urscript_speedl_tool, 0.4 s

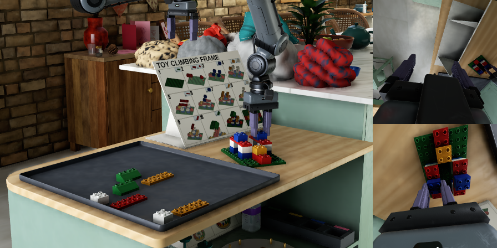R 222 467 1825, 1 100 0, -95 0 -32, 30. L -15 215 2214, 0 100 0, 74 0 -68, 94. Base. Camera 540, 0 24 97, 100 0 0

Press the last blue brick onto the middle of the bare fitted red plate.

speedl(in_tool([-0.002, -0.001, 0.000, 0.00, -0.01, 0.00]), a=5) # right
rq_move(123) # right
speedl(in_tool([0.000, 0.000, 0.000, 0.00, 0.00, 0.00]), a=5) # left
rq_move(0) # left
set_base([0.000, 0.000, 0.000])
